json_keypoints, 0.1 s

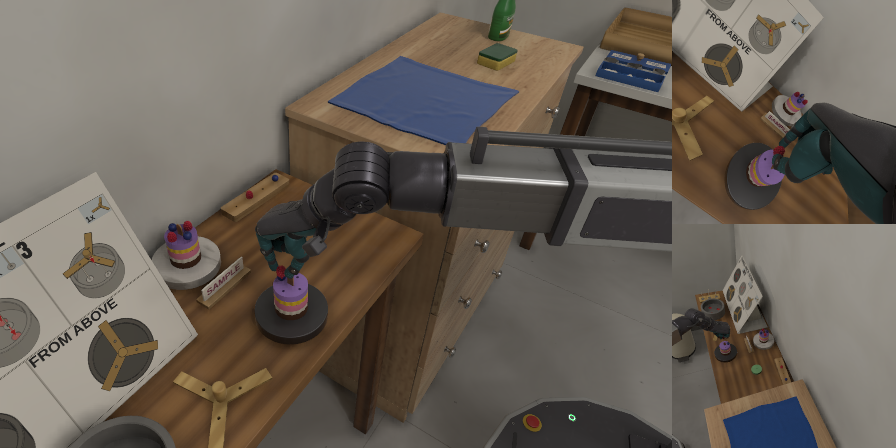R 728 153 932, 0 0 -100, 99 -16 0, 0, tips 15 37 122, 15 64 122, 7 34 78, -8 30 71, -17 31 63. Base. Camera 486 648 1495, 23 -72 -65, -94 -33 3
{"arm": {"points": [727.7, 152.4, 1052.1, 718.0, 154.2, 932.1, 737.7, 151.0, 932.1], "thumb": [14.8, 37.1, 122.0], "index": [15.4, 64.3, 122.4], "middle": [6.6, 33.8, 78.5], "ring": [-8.3, 29.8, 71.1], "little": [-17.2, 31.3, 63.2]}, "base": [0.0, 0.0, 0.000]}

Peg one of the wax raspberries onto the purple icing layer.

{"arm": {"points": [726.9, 152.8, 1048.1, 717.2, 154.6, 928.1, 737.0, 151.4, 928.1], "thumb": [15.7, 42.9, 120.1], "index": [15.7, 59.8, 121.6], "middle": [6.5, 33.4, 78.9], "ring": [-8.6, 29.2, 70.1], "little": [-16.5, 31.4, 63.7]}, "base": [0.1, 0.2, 0.000]}
